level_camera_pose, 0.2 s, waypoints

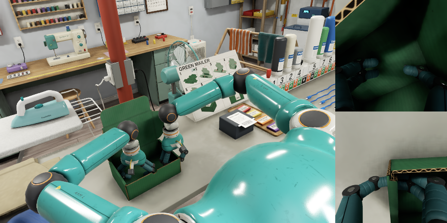R -27 659 720, 4 100 -5, -84 1 -54, 4, tips 0 -8 128, 12 13 130, -12 13 130. L -177 665 667, -2 100 9, -100 -2 2, 44, tips 0 31 129, 12 -31 130, -12 -30 130. Base. Camera 674, -5 49 87, 100 9 0
R493665430504600495416501446004t500500500i500500500m500500500 L456666417498600509400498502044t500500500i500500500m500500500 B500500500

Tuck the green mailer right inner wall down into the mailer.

R493665430504600495416501446000t500512492i500489494m500489495 L456662417498600509400498499058t500506508i500488514m500487514
